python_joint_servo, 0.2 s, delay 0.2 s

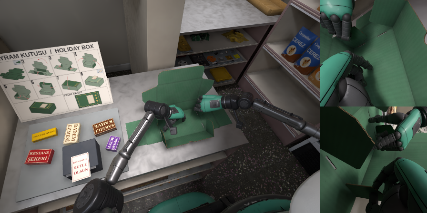R joints 33 52 -46 103 73 -35 -73, 530 -152 48, 62 2 -78, 3 100 5, 0, tips 17 38 106, 19 51 107, 6 45 63, -10 43 56, -22 42 51. L joints 45 24 -54 86 65 -62 -35, 482 -10 14, 1 -1 -100, -24 97 -1, 66, tips 17 10 122, 15 -99 125, 6 -44 75, -10 -40 66, -22 -40 60. Torso joints 283. Base. Camera 148 205 696, 54 -21 -81, -29 -95 5
right.servo_j([0.572, 0.913, -0.807, 1.792, 1.281, -0.616, -1.273])
right.gripper.move(0.000)
right.move_thumb(0.017, 0.038, 0.106)
right.move_index(0.019, 0.051, 0.107)
right.move_middle(0.006, 0.045, 0.063)
right.move_ring(-0.010, 0.043, 0.056)
right.move_little(-0.022, 0.042, 0.051)
left.servo_j([0.784, 0.412, -0.943, 1.497, 1.140, -1.089, -0.613])
left.gripper.move(0.066)
left.move_thumb(0.017, 0.010, 0.122)
left.move_index(0.015, -0.099, 0.125)
left.move_middle(0.006, -0.044, 0.075)
left.move_ring(-0.010, -0.040, 0.066)
left.move_little(-0.022, -0.040, 0.060)
torso.move(0.283)
base.move(0.000, 0.000, 0.000)

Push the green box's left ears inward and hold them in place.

right.servo_j([0.571, 0.909, -0.810, 1.777, 1.285, -0.616, -1.283])
right.move_thumb(0.019, 0.049, 0.100)
right.move_index(0.023, 0.038, 0.099)
right.move_ring(-0.010, 0.042, 0.056)
right.move_little(-0.021, 0.042, 0.051)
left.servo_j([0.858, 0.448, -0.892, 1.647, 1.168, -1.222, -0.486])
left.gripper.move(0.069)
left.move_thumb(0.016, 0.010, 0.124)
left.move_index(0.015, -0.105, 0.124)
left.move_middle(0.005, -0.044, 0.074)
left.move_little(-0.021, -0.040, 0.060)
